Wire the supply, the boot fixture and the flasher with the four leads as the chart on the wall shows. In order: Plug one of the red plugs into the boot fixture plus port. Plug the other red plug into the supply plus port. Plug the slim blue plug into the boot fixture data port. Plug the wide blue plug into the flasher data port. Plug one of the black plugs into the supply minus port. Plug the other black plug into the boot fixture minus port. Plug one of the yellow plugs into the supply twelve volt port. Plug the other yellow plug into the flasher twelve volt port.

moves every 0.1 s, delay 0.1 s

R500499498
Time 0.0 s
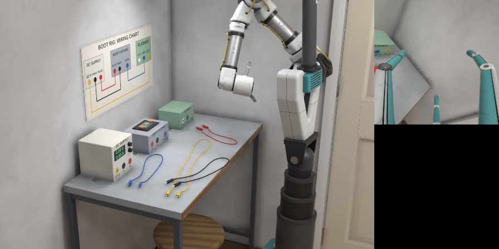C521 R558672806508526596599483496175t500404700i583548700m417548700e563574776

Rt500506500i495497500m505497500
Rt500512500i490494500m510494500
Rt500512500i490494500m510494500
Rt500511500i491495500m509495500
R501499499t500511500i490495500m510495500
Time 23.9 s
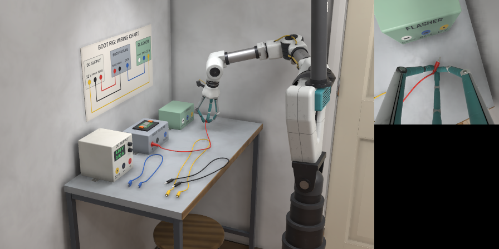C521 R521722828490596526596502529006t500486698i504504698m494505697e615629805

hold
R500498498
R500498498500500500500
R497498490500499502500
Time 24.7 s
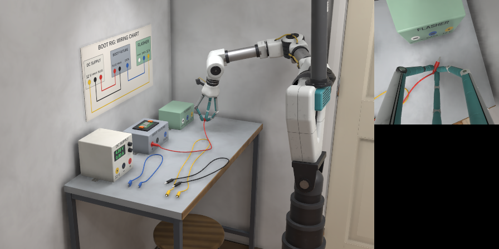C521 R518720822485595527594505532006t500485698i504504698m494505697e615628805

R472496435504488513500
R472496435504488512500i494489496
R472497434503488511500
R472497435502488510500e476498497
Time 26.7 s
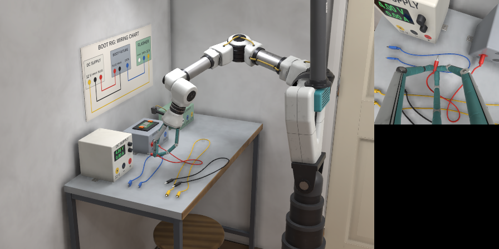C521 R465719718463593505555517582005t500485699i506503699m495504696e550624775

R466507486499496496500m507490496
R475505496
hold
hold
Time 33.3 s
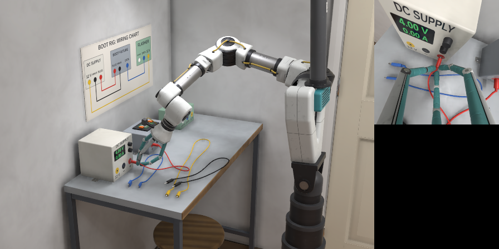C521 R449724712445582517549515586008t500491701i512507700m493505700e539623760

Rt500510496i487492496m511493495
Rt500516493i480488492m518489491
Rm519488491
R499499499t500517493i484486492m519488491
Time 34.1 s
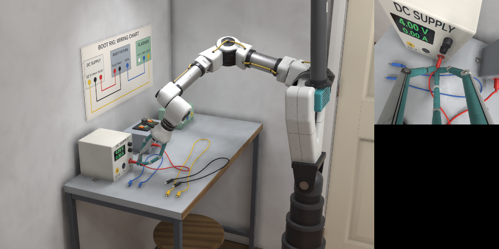C521 R449724712445582517549515586002t500492700i502506697m494505699e539623760

R490498505t500511496i496492498m513492495
R488498506t500512496i495492497m515491494
R488498506501500501500t500513495i494491497m517490493
R489498507t500514495i494490497m518489492
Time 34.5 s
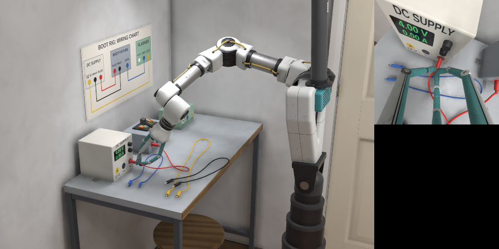C521 R447724712446582517549515586002t500493699i500506696m492505700e539624760

Rt500515495i493489496m519488491
Rt500515494i492489495m520487490
Rt500516494i490488495m522486490
Rt500518493i489487494m523485489
Ri488486493m524484488
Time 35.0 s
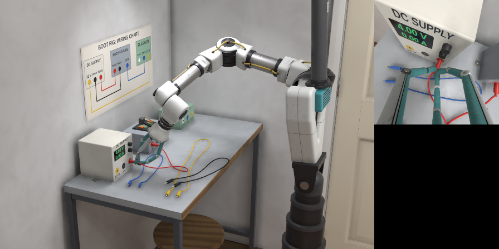C521 R446723713445582517548515586001t500494699i499506696m494506700e539624760

Rt500520492i487486492m525484487
R498500503i486485492m526483487
R501500501
R504501500
R506501498i486486492m524483487
R506501498t500512495i493490496m516488491
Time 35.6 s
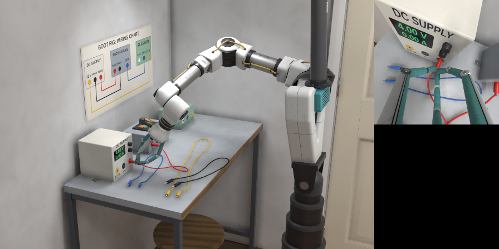C521 R447723713445582517548515586001t500494699i500506696m494506700e539624761

Rt500498499i507498501m501497497
Rt500488500i516504503m490504499
Rt500488501i517506503m488506500
Rt500489501i516507503
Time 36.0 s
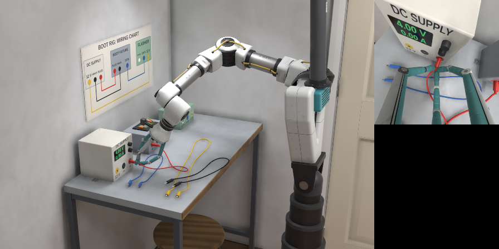C521 R448724713445581517549515586013t500485699i509506698m490506699e539624761

Rt500496501i505503501
Rt500500499i501500500m499500500
Rt500501500m499500500
R502499498
R504499497
hold
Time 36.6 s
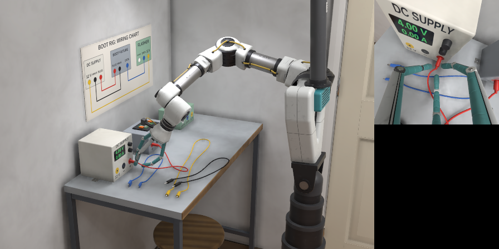C521 R448724713445582517549515586029t500479700i518510700m482510700e539624761

hold
hold
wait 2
R511491492501496500500
R521483485503491500500
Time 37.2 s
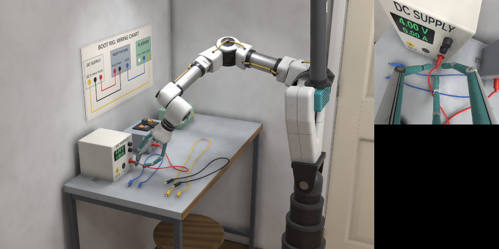C521 R449724712445582517549515586029t500479700i518510700m482510700e539623761

R527478479505482501500e511478508
R525480477507473501500e513477509
R518485479509467501500e514482512
R511489480509465501500e513489513
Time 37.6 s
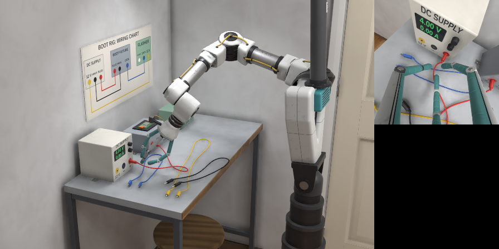C521 R455718706442580512534511594029t500479700i518510700m482510700e542617763

R506492483509464501500e512492512
R502494484509464501500
R499496485509464501500
R497496486509464502500
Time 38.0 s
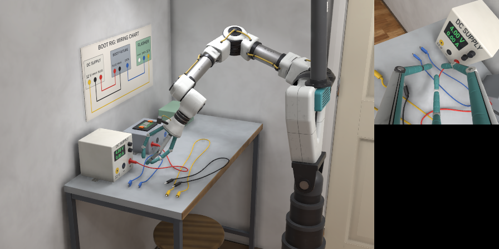C521 R458715699439579496493500600029t500479700i518510700m482510700e546613766

R496497486509464502500
R495498486509464502500
R494500487509464502500
R493501486509463502500
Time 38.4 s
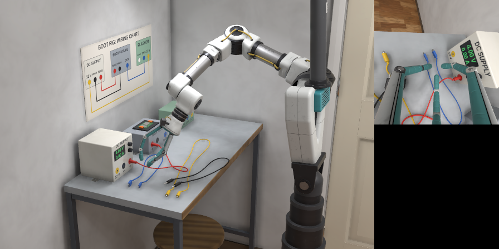C521 R457715694443580480454490588029t500479700i518510700m482510700e548614769

R493502485509463502500
R493504486510463502500
R493508485510463502500
R494512485509464502500
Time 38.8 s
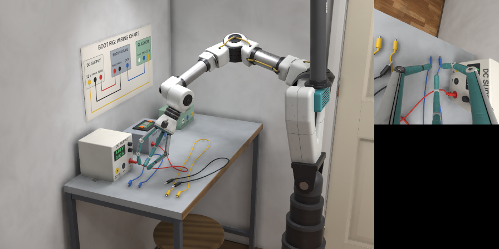C521 R455716689453582467423480561029t500479700i518510700m482510700e548624772

R495517487507471501500
R497519491505479501500
R499514494503488501500
hold
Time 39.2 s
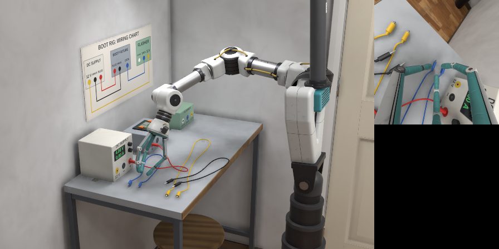C521 R454721685465585460407476529029t500479700i518510700m482510700e544637771

R501502498
hold
hold
hold
hold
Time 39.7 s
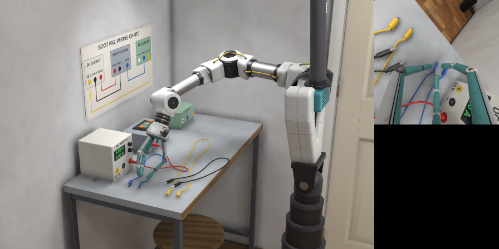C521 R454723684467585459406475524029t500479700i518510700m482510700e544639770

R494508498500498501500
R489517497499496501500t500504500i497499500m503499500e495519493
R490522497t500504499i496498499m504498499e494523492
R494521498500497500500t500510497i489494496m512494496e498518495
R499516498t500501500i499500500m501499500
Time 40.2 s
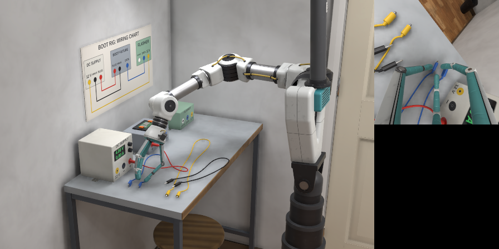C521 R451727684467585458406474521024t500482700i516509699m484509699e542643768

R500512499t500506498i493496498m507496498
R501508499t500497501i504502502m496502502
Rt500496502
Rt500496502i500500501m499500501
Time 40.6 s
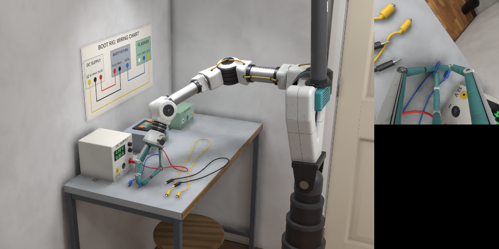C521 R451731684468584457405474520010t500489697i510506698m491506697e542646768

Rt500504499i489493496m508494497
Rt500511496i479488492m517489493
Rt500514495i479487490m520488491
R500504500i485488493
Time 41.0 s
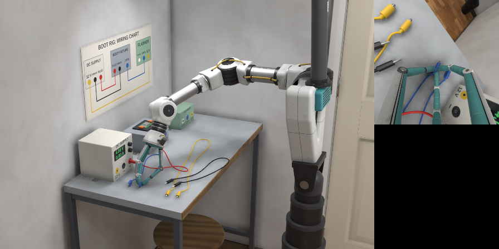C521 R451731684468584457405474520005t500490697i506506697m494505697e542646768

R499499500t500514496i489488494m516488492
R499491500i489487494
R499474500m515487492
R500460499t500513495i493490496m511490495
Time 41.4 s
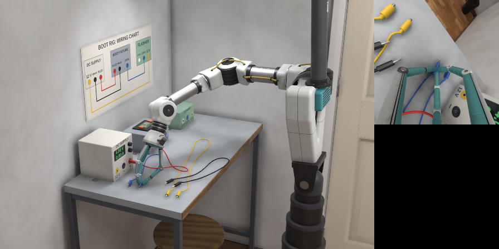C521 R451731684468585457405474520003t500490697i505504697m495504697e542646767

R502463498t500511496i496493498m506492497
R502478498i496492498
Rm506491496
Ri496491497m506490496
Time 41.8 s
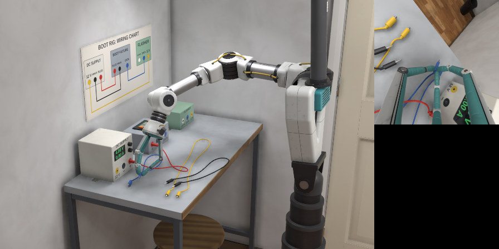C521 R451721684468585458406474520003t500489698i506504697m495504697e543640769

hold
hold
Re501508502
Rt500513496i497491498m505490497e502521503
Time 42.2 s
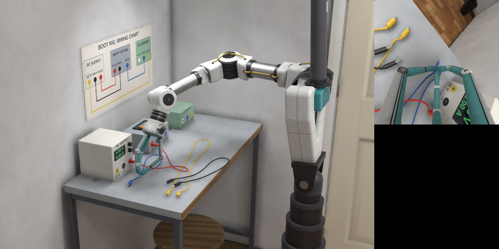C521 R451720684468585457405474520003t500489698i506503697m495504697e543640769

Re504534504
Re506543503
R500499499t500514495i498492498m504490497e506545500
Re506546497
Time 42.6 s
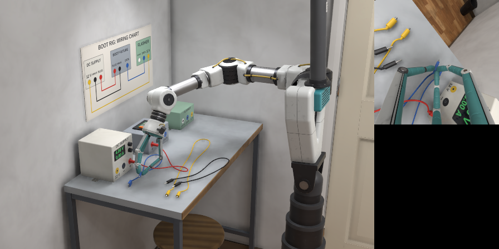C521 R451720684468585457405474520003t500488698i506503697m495503697e544648770

Re505546494
Rt500515494i499492498e505547491
Re505546489
Re506546486
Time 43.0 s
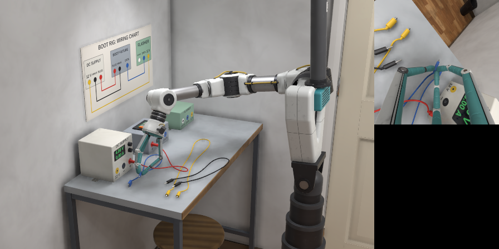C521 R451720684468585457405474520003t500488698i506503697m495503697e545663768

Rt500515494m503489497e506545482
Re506547477
Re506549474
hold
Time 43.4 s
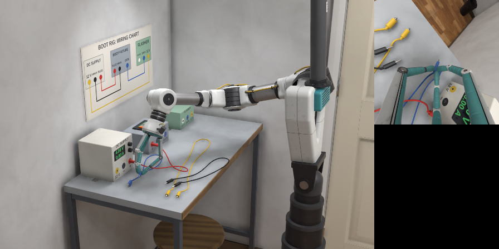C521 R451720683468584457405474520003t500489698i506503697m495503697e547677763

Ri500492498
hold
hold
Rt500511497i488494495m511493495
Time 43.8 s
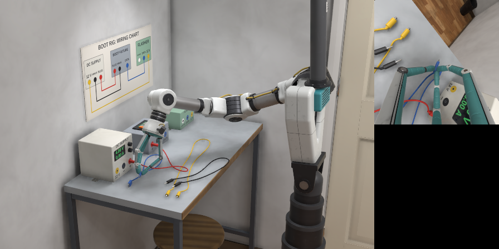C521 R451720684468585457405474520003t500489698i506503697m495503697e547684759

hold
R501498499500501500500
R505489504496505498500
R511478511492510496500e511504511
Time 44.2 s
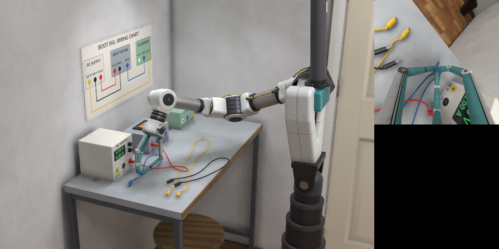C521 R451720684468585457406474520003t500489698i505504697m496504697e547684759

R516469517488515494500
R519466520486517493500
R520467522485518492500
R520469524486518492500
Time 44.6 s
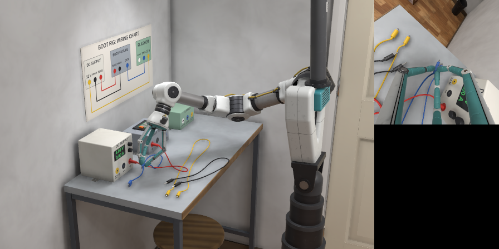C521 R455712688466581453408482536003t500489698i505504697m496504697e552685764

R521472525486519492500
R521475526486519492500
R521478528485519492500
R521481530485518492500
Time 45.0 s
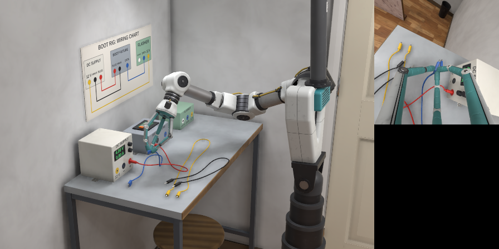C521 R461702696462576448418498557003t500489698i505504697m496504697e560687771

R521485532485518492500e532513517
R521488533485518492500
R521492535485518492500
R521495536486518492500
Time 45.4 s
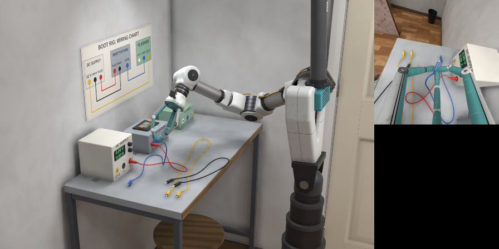C521 R468696707457570443432516572003t500489698i505504697m496504697e570691777

R522498538486518492500
R522501539486519492500
R521504541485519492500
R521506541485519493500
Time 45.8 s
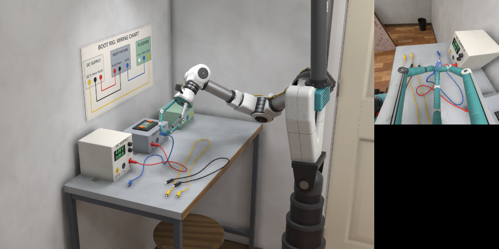C521 R475695720450565442451534580003t500489698i505504697m496504697e584694783

R521507541486518493500
R521508540486518493500e545510506
R520509539486518492500
R519511539485519492500
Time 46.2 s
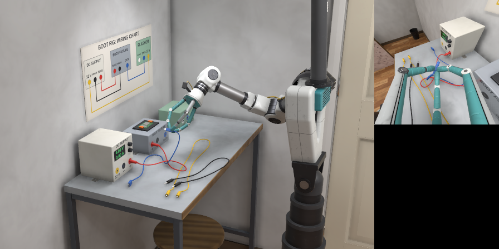C521 R481697734443559443472551581003t500489698i505504697m496504697e600697786

R518512539485519492500
R518514538486519492500
R517516537486519492500
R516519537486518492500
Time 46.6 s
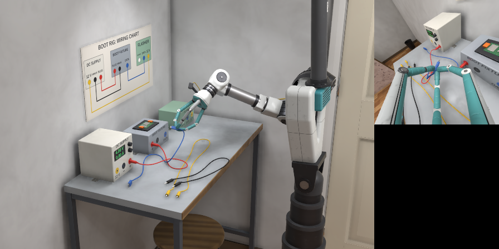C521 R487701747436555446494566574003t500489698i505504697m496504697e614699787

R514521536485518493500
R513523536485518493500
R509525535484517494500
R506526535483516495500
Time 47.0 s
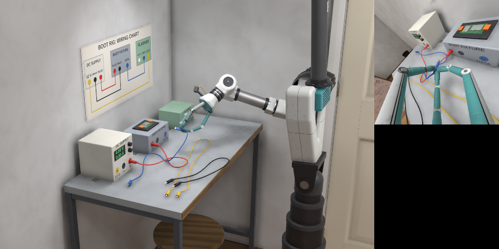C521 R492708760430552451515578561003t500489698i505504697m496504697e626701786

R499527534480514497500
R494527534479512499500t500512496i488492495m511491495e498524479
R489526531478509502500
R485526528477507504500t500514495i486491493m514490493
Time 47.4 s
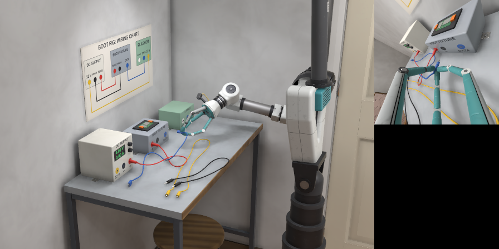C521 R492716773424544452527588539003t500489698i505504697m496504697e630705782

R482522524479505506500t500515494i484489492m516488491
R481519520481503507500t500513495i487491493m514490493
R485512513487502505500t500510497i490493496m510492495
R491506506493501503500
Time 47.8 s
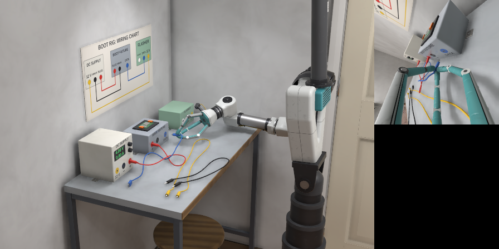C521 R486724781419527448523596514002t500489698i504504697m496504697e622714774

hold
Ri490493495
hold
hold
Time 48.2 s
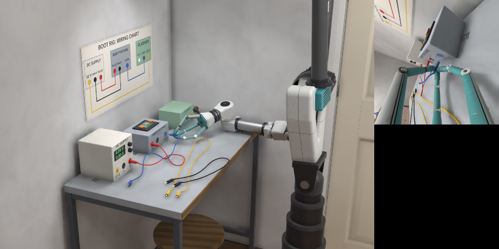C521 R484724783418521447520598508003t500489698i505504697m496504697e618715772

Re502498503
R500501497e509489513
Re514480522
Re517473527
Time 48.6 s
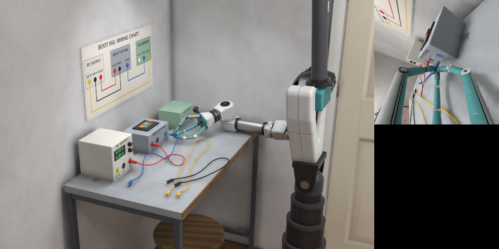C521 R484724784418522447520598508003t500489698i505504697m496504697e618714774

Re516470528
Re514469527
Re511468526
Re508468524
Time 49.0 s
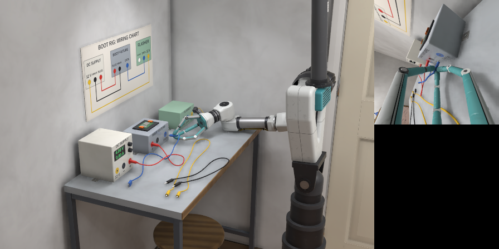C521 R483725783418522447521597508003t500489698i505504697m496504697e624705783

Re506469522
Re504470520
R501499499e502470519
Re500470517
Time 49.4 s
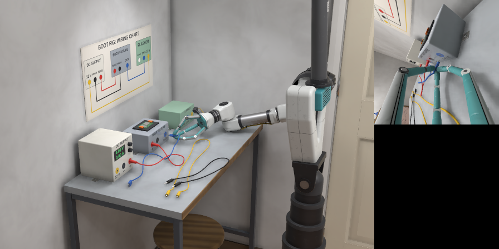C521 R484725783418522447521597508003t500489698i505504697m496504697e627694790

Re498471516
Re496472515
Re496473514
Re495474512
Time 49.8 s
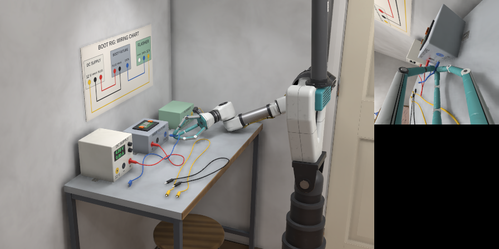C521 R484725783418522447521598508003t500489698i505504697m496504697e627684796

R501499499500500500500e494474511
Re493475510
Re492475509
Re490475509
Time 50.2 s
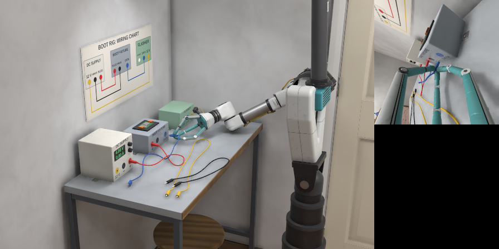C521 R484725783418522447521598508003t500489698i505504697m496504697e625675800

R501498499e490475508
Re490477507
Re490478506
Re487476506
